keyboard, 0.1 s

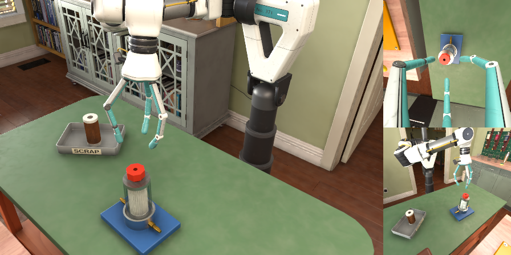R -113 471 644, -8 98 -17, 94 14 33, 74, tips 0 -43 199, 38 22 200, -37 21 199. Camera 744, 1 56 83, 100 -2 0

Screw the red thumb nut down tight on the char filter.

> d3 r6 w7 k3 q1 j2
